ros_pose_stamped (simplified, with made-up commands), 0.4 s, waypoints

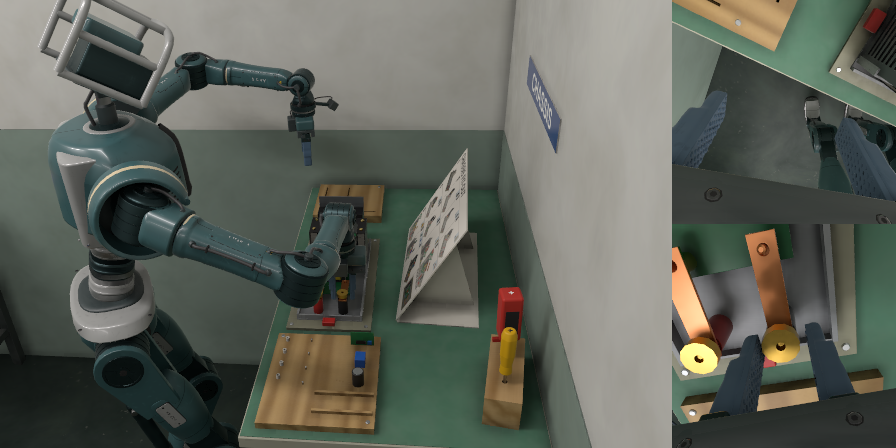R 458 -145 54, 0 0 -100, 91 -41 0, 33. L 524 298 214, 0 0 -100, -24 -97 0, 84. Base. Camera 44 -1335 995, 28 81 -51, 94 -35 -4
right_pose: {position: {x: 0.4581, y: -0.1446, z: 0.0539}, orientation: {x: -0.839, y: -0.544, z: 0.000, w: 0.000}}
right_gripper: {position: 0.0332}
left_pose: {position: {x: 0.5237, y: 0.2978, z: 0.2145}, orientation: {x: 0.993, y: -0.120, z: 0.001, w: 0.001}}
left_gripper: {position: 0.0843}
base: {forward: 0.0000, left: 0.0000, turn_left: 0.000}

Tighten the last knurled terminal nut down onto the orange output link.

right_pose: {position: {x: 0.4597, y: -0.1441, z: 0.0542}, orientation: {x: -0.496, y: -0.868, z: -0.001, w: 0.003}}
left_pose: {position: {x: 0.5236, y: 0.2975, z: 0.2151}, orientation: {x: 0.993, y: -0.120, z: 0.000, w: 0.000}}
base: {forward: -0.0001, left: 0.0002, turn_left: 0.000}
